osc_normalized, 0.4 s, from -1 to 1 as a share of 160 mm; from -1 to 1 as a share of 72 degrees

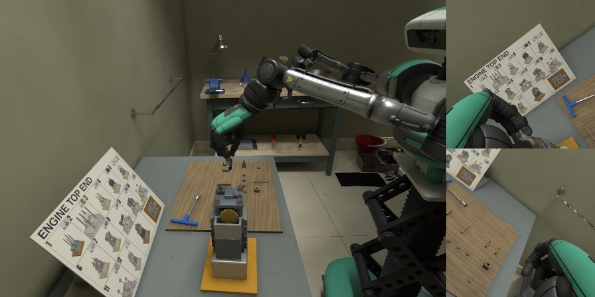R 511 -241 323, 0 1 -100, 98 18 0, 16, tips 17 25 106, 17 68 108, 6 43 74, -10 40 66, -21 39 59. L 616 295 347, 0 -8 -100, -99 -16 1, 1, tips 15 -39 124, 24 -57 126, 6 -53 125, -10 -42 56, -22 -41 50. Base. Camera 484 863 646, 22 -87 -44, -97 -23 -4

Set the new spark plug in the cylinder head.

[0.000, 0.000, 0.000, 0.000, 0.000, 0.000, 0.67, 0.000, 0.000, 0.000, 0.000, 0.000, 0.000, 0.000, 0.000, 0.000, 0.000, 0.000, 0.000, 0.000, 0.000, 0.000, -0.029, -0.079, -0.284, 0.034, -0.045, 0.013, 1.00, -0.006, 0.007, 0.000, 0.000, 0.000, 0.000, 0.000, 0.000, 0.000, -0.006, -0.005, 0.001, 0.000, 0.000, 0.000, 0.000, 0.000, 0.000]
